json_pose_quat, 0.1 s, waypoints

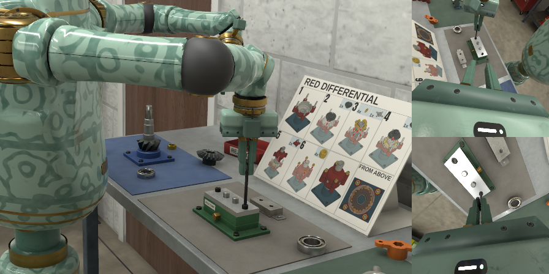R 448 -30 137, 0 0 -100, 99 14 0, 6. L 410 210 255, 3 -77 -64, -100 -3 0, 22. Base. Camera 390 -1222 540, -2 96 -27, 100 3 3
{"right": {"position": [0.448, -0.030, 0.137], "rotation": [0.001, 0.655, 0.755, -0.002], "gripper": 0.006}, "left": {"position": [0.410, 0.210, 0.255], "rotation": [0.295, 0.649, -0.630, 0.307], "gripper": 0.022}, "base": [0.000, 0.000, 0.000]}

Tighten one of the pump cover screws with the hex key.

{"right": {"position": [0.455, -0.032, 0.137], "rotation": [0.000, 0.903, 0.429, -0.011], "gripper": 0.000}, "left": {"position": [0.411, 0.209, 0.254], "rotation": [0.291, 0.647, -0.634, 0.308]}}
